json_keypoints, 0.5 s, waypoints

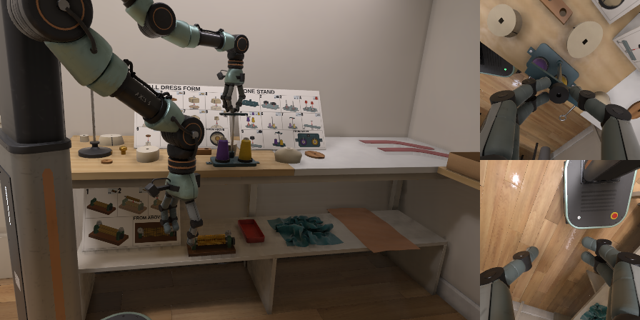R 113 -246 766, 0 0 -100, 0 100 0, 59, tips 0 -39 145, 12 38 146, -12 38 146. L 623 155 971, 0 -1 -100, 99 15 0, 27, tips 0 22 145, 12 -21 146, -12 -22 146. Base. Camera -308 -862 1151, 67 69 -27, 73 -68 6
{"right": {"points": [113.7, -246.6, 886.4, 113.4, -286.2, 766.4, 113.4, -206.8, 766.5], "thumb": [0.0, -38.9, 145.4], "index": [11.5, 37.6, 146.4], "middle": [-11.5, 37.6, 146.4]}, "left": {"points": [623.4, 155.9, 1091.3, 646.4, 158.0, 971.3, 600.4, 151.2, 971.4], "thumb": [0.0, 22.5, 145.4], "index": [11.5, -20.7, 146.2], "middle": [-11.5, -21.5, 146.2]}, "base": [0.0, 0.0, 0.000]}

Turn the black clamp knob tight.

{"right": {"points": [113.5, -246.5, 886.4, 113.4, -286.4, 766.4, 113.4, -206.6, 766.4], "thumb": [0.0, -39.2, 145.5], "index": [11.5, 37.9, 146.4], "middle": [-11.5, 37.9, 146.4]}, "left": {"points": [622.2, 155.1, 1093.3, 634.2, 176.6, 973.3, 610.1, 134.2, 973.2], "thumb": [0.0, 23.4, 145.4], "index": [11.5, -21.7, 146.1], "middle": [-11.5, -21.6, 146.2]}}
